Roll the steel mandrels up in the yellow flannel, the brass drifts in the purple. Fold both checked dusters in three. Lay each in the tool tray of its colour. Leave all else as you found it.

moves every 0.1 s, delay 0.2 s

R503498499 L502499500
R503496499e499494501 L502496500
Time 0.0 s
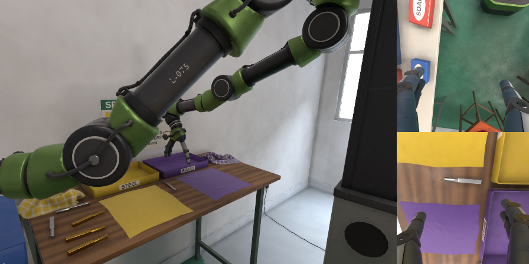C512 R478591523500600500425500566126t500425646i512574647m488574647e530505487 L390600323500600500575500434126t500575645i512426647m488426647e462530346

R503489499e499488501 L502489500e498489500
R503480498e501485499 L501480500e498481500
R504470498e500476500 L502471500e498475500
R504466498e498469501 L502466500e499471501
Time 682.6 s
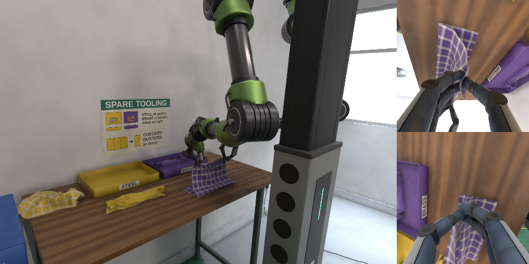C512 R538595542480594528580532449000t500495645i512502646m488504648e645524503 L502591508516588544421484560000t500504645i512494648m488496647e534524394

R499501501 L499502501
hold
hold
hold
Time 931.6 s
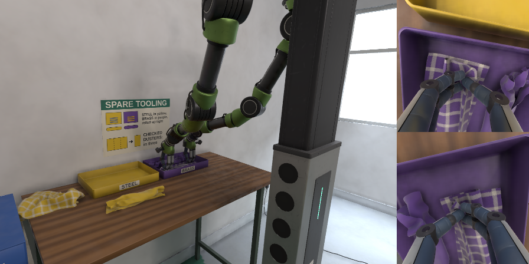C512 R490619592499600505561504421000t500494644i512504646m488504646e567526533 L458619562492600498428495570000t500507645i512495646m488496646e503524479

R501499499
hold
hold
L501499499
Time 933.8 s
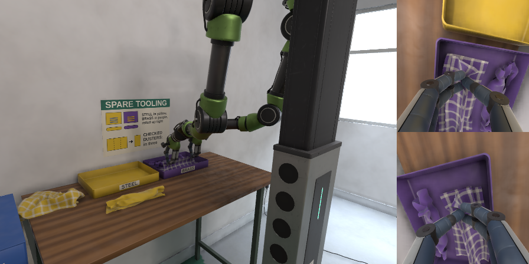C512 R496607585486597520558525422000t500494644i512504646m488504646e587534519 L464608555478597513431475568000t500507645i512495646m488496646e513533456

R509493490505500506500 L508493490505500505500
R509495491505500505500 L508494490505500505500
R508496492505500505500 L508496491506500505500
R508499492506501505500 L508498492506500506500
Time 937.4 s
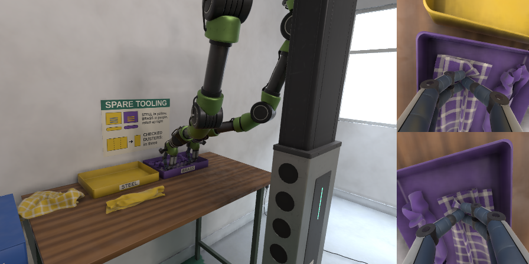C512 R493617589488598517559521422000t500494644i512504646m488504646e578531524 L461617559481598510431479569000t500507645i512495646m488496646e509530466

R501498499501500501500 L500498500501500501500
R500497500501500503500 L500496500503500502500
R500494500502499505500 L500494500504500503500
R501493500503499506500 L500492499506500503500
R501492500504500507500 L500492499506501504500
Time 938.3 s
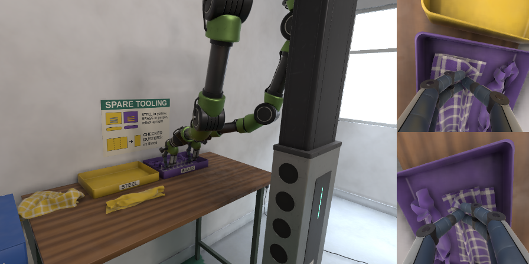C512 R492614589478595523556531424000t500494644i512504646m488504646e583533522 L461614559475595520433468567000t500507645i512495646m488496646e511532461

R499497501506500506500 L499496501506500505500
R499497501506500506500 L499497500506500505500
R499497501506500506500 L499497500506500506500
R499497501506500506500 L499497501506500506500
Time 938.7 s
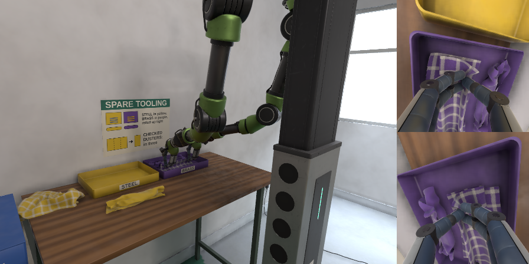C512 R492613590473592528554539426000t500494644i512504646m488504646e585533521 L460613560471592526435461565000t500506645i512495646m488496646e512532459

R499497501506500505500 L499497501506500506500
R499498501506501505500 L499498501506500506500
R499498501506501505500 L499499501506501506500
R499498501506501506500 L499499501506501506500
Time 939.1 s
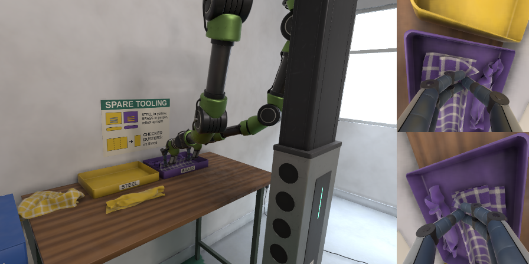C512 R491612591467588534552547428000t500494644i512504646m488504646e586534520 L459612561465588532437453562000t500506645i512496646m488496646e513533458

R499499501506500506500 L499499501506500506500
R500499501506500506500 L499499500506500506500
R500500501507500506500 L499499501506500506500
R500499501507500506500 L498500501506500506500
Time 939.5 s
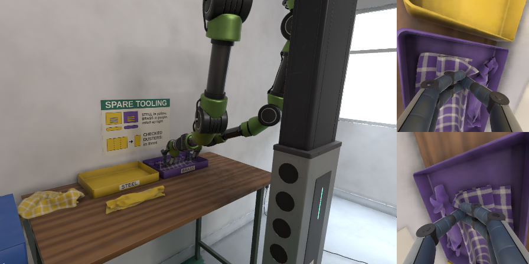C512 R490612591462583540548555432000t500494644i512504646m488504646e586534519 L459612562459583538441444559000t500506645i512495646m488496646e513533458

R499500501506500506500 L499500501506500506500
R499499501506500506500 L498500501506500506500
R499500501506500506500 L499499501506500506500
R499499500506500505500 L499499501506500505500
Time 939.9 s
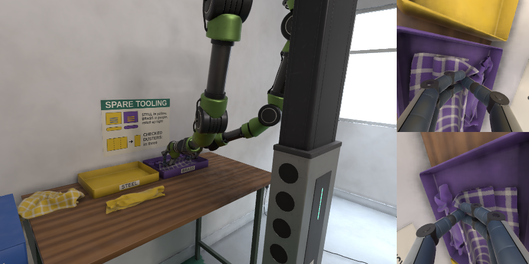C512 R490612592457578546544563436000t500494644i512504646m488504646e586534519 L458612562454577543445437555000t500506645i512495646m488496646e513533459

R499499500505500505500 L500499500505501504500
R499499500 L500500500504501503500
R499499500503500503500 L500500499503500503500
hold
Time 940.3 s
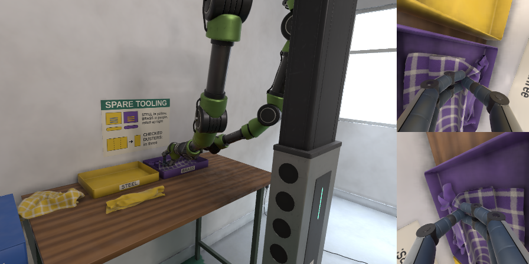C512 R489612592454573550541568439000t500494644i512504646m488504646e585533520 L458612563451573548448432552000t500506645i512495646m488496646e513532460

L500499499501500501500
hold
hold
hold
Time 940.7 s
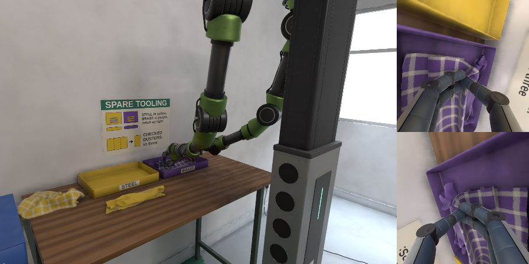C512 R489612593453572551540569440000t500494644i512504646m488504646e584533520 L457612563450572549449430551000t500506645i512495646m488496646e513532460

R502498499499501499500 L501498498499500499500
R503498498498501498500 L502497497498500498500
R505496496497501497500 L503496496496499497500
R506495494496500496500 L504495495495499496500
R507494494495500495500 L505494494495499496500
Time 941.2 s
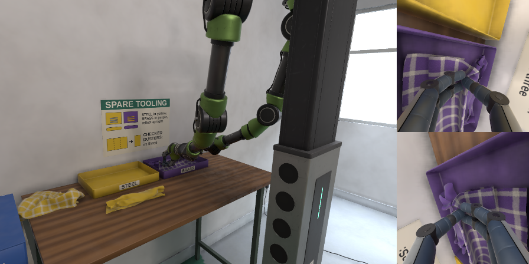C512 R489612592454573550541568439000t500494644i512504646m488504646e585533519 L458612563451573548448432552000t500506645i512495646m488496646e513533459

R507494493495500494500 L506494493495500495500
R506493494495501494500 L506494493494500495500
R506494493495500494500 L506493493494500495500
R506494493495500494500 L506494493494500495500
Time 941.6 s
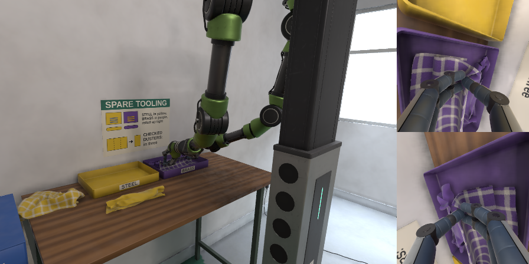C512 R491610591458578547544562436000t500494644i512504646m488504646e589534517 L459611561454578543445437555000t500506645i512495646m488496646e514533455

R506494493495500495500 L507494493494500495500
R507494493495500495500 L506494493494499495500
R507494493494500495500 L506494493495499495500
R507495493494500494500 L506495493495499495500
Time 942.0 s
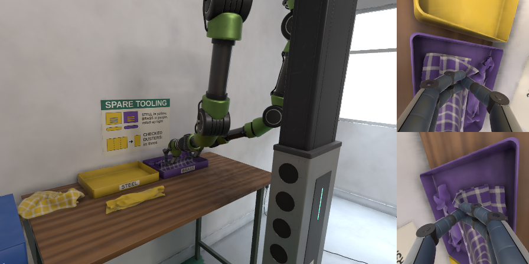C512 R493609588463583542548556432000t500494644i512504646m488504646e591535516 L461609559459583537442444559000t500506645i512495646m488496646e515534452

R507494494494500494500 L507495493495500495500
R507495493495500494500 L506495493494500495500
R507495493495500495500 L506495492494500495500
R507495493495500495500 L506495492494500495500
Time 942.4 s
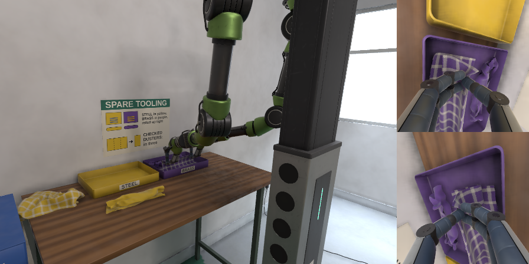C512 R495607586468588536551548429000t500494644i512504646m488504646e593535515 L463608557463587532438451562000t500506645i512495646m488496646e516534450

R507495492494500495500 L507496492494500495500
R507495492494500494500 L507496492494500494500
R507495492494500494500 L507496492494500494500
R507496493495500494500 L507495492494500494500
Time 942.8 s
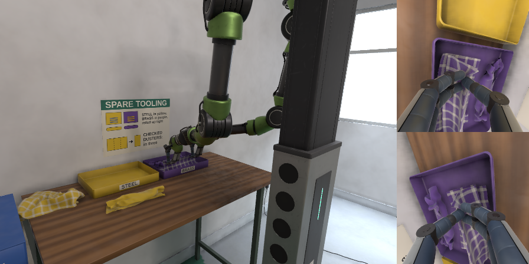C512 R497606584473591531553541426000t500494644i512504646m488504646e594535515 L465606554468591526436459565000t500506645i512495646m488496646e516534449

R507496493495500495500 L507495492495499495500
R508496493494500495500 L507496492495499495500
R508496492494500495500 L508496492494500495500
R508497492494500495500 L507497492494500495500
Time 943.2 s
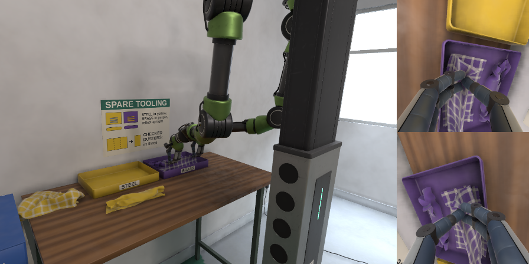C512 R499605581479594525556533424000t500494644i512504646m488504646e594535514 L467605552474594520433467567000t500506645i512495646m488496646e516535448

R507497492495499495500 L507497493494500495500
R505498494496499496500 L505498494
hold
hold
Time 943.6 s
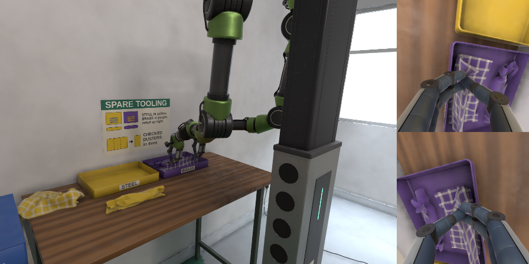C512 R502604579484597519557525422000t500494644i512504646m488504646e595535514 L470605549479597514432475569000t500506645i512495646m488496646e516535448

L501499499500500499500
hold
hold
hold
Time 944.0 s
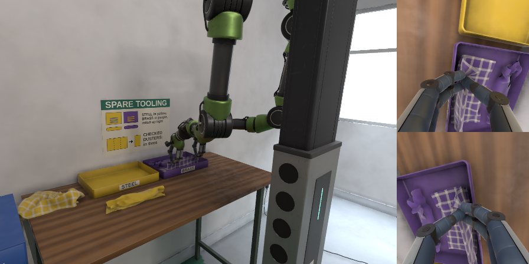C512 R502604578485597518558523422000t500494644i512504646m488504646e595535514 L470604549480597513431477569000t500506645i512495646m488496646e516535448

hold
L500500499
R502500498499500499500 L501500498499500499500
R504501496497500497500 L503501495497500498500
R505503495496500496500 L505503494496500496500
R506505494496500496500 L506505493496500496500
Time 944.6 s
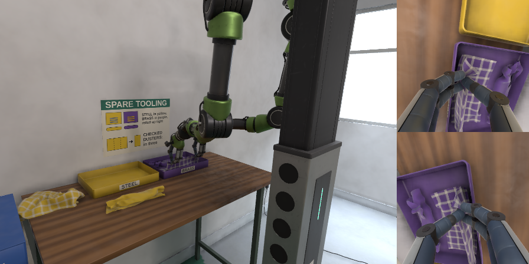C512 R502604578486598517558522422000t500494644i512504646m488504646e595535514 L470605549481597512431478569000t500506645i512495646m488496646e516535448

R504506496 L504507495
R502505499499500500500 L501506498499500500500
R498504502502500502500 L498504502502500502500
R496503504504500504500 L496503505504500504500
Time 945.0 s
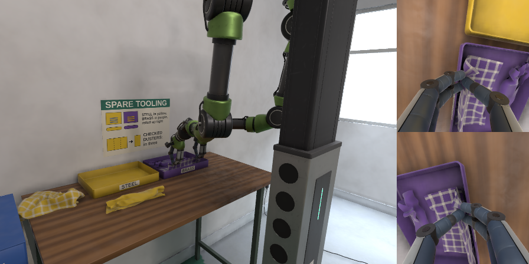C512 R503606577489599513559517421000t500494644i512504646m488504646e594535515 L472607547484598509431483570000t500506645i512495646m488496646e516535449

R495503506506501505500 L494502506506500505500
R493502508507501506500 L492502507507500506500
R493502508507501507500 L492502508507500507500
R492502509507500507500 L492502508507500507500
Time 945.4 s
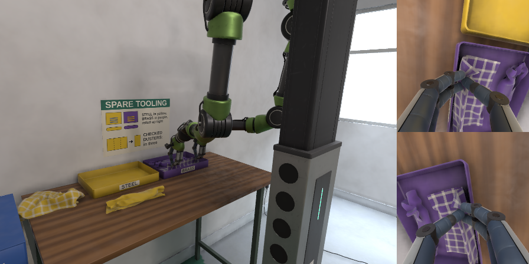C512 R502607579485597518558524422000t500494644i512504646m488504646e594535515 L470608549480597514432476569000t500506645i512495646m488496646e516535449

R492502509507500507500 L492503509507500507500
R492504509507500506500 L491504509506500506500
R491504510506500506500 L491505509506500506500
R491505510506500505500 L490505510506500505500
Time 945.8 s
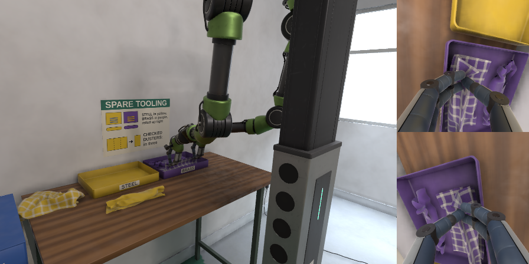C512 R498608583477594527555535424000t500494644i512504646m488504646e593535515 L466609553472594522434465566000t500506645i512496646m488496646e516534450

R490506511506500505500 L490505510506500506500
R490506511506500505500 L490506511506500505500
R489507511506500506500 L490507511506500505500
R490507512506500506500 L489507512506501505500
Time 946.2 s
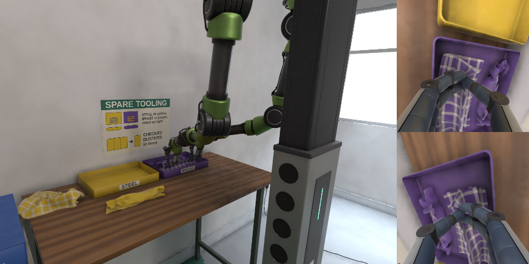C512 R495610586473591532553542427000t500494644i512504646m488504646e590534517 L463610556467591527436458564000t500506645i512496646m488496646e515534453

R489508512505500506500 L488508512505500505500
R489509512504501505500 L488509511505500505500
R491510509503500503500 L490510510
R493510507 L493511506
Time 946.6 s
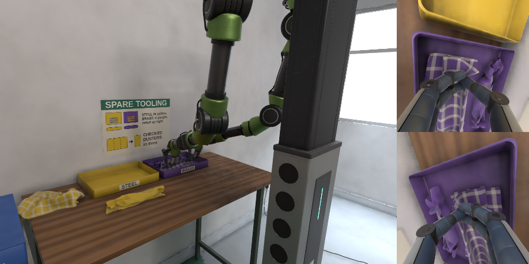C512 R492613590468587537550549429000t500494644i512504646m488504646e586534519 L460613561463587532438451562000t500506645i512496646m488496646e513533458

R496510504 L496510504
R498508502500500500500 L498508501499500500500
R500506501499500499500 L499505501
hold
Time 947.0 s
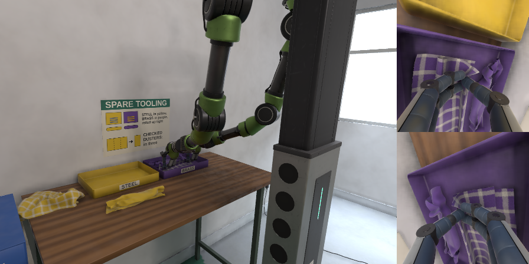C512 R490617592467586538550551430000t500494644i512504646m488504646e582533522 L458617563462586533439449561000t500506645i512496646m488496646e511531463

hold
hold
hold
hold
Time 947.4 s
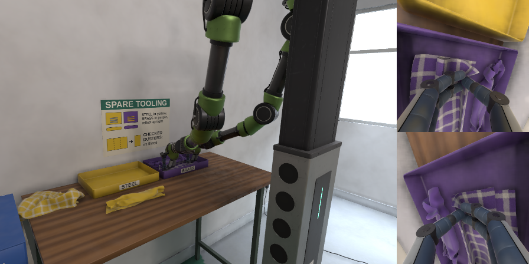C512 R490617592467587538551550430000t500494644i512504646m488504646e581532522 L458618563462586533439450561000t500506645i512496646m488496646e511531464

R501497499499501499500 L501497498499500499500
R502494498498501498500 L502495497498500498500
R504491497497501497500 L503491495497500496500
R505488495496500496500 L504488495496500496500
R506486494495500495500 L505487493495500495500
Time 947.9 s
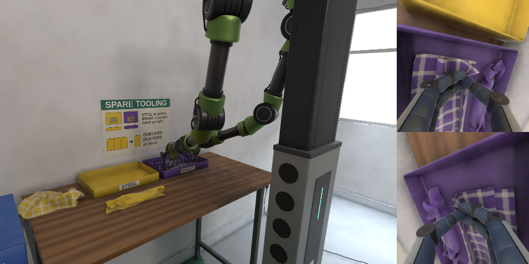C512 R490616592469588536551548428000t500494644i512504646m488504646e582533522 L458617562463588531438452562000t500506645i512496646m488496646e511531463

R506486494495499495500 L506487493494500495500
R507487493494499495500 L506487493494500494500
R507488493494499495500 L507488493494500494500
R507489493494500495500 L507489492494500494500
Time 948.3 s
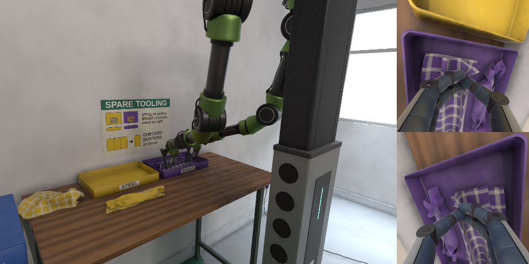C512 R492612590473591531553541426000t500494644i512504646m488504646e585533520 L460613560468591526436459565000t500506645i512495646m488496646e512532460

R507490492494500494500 L507489492494500495500
R508490491494500494500 L508490491494499495500
R508490490494500494500 L509490490494500495500
R509490490494500494500 L509491489494500494500
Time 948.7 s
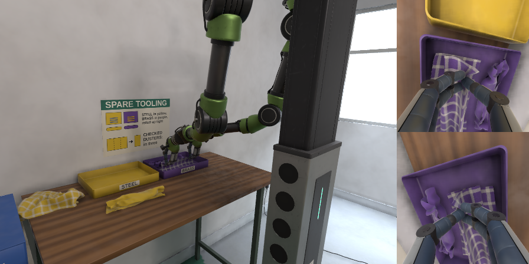C512 R494609588479594525556533424000t500494644i512504646m488504646e586534519 L462609558473594520434467567000t500506645i512495646m488496646e513533458

R510491490494499495500 L510491489494500494500
R510491489494499495500 L510491489495500494500
R511492489494499495500 L510492489495500495500
R511493489494500494500 L510493489494500495500
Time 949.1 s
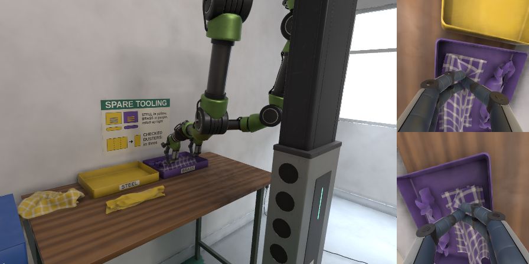C512 R497606584484597518558524422000t500494644i512504646m488504646e588534518 L465607555479597514432476569000t500506645i512495646m488496646e513533455

R511494489494500494500 L510494489494499495500
R510495489495500494500 L510495489494499494500
R509496489494500494500 L510497489494500494500
R509498489494500494500 L510499490494500494500
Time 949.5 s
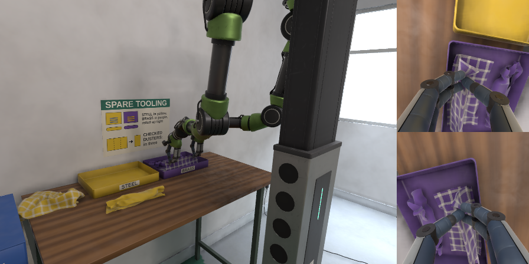C512 R500605581490599512559516421000t500494644i512504646m488504646e589534518 L468605551485599508430484570000t500506645i512495646m488496646e514534454

R509501490493500494500 L510501490493500494500
R509504491494500494500 L509503490493500494500
R508505492494500494500 L508505491494500494500
R506506494 L505506494
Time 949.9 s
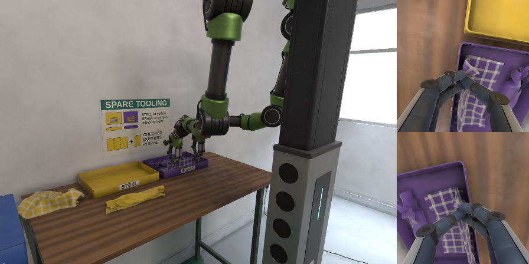C512 R503605577496600505560506420000t500494644i512504646m488504646e589534518 L471605548491600500430493571000t500506645i512495646m488496646e514534454

R503506498 L501506497
R497506504500500500500 L496506503500500500500
R492506509502500502500 L491506509502500502500
R487505513503500504500 L487506513503500503500
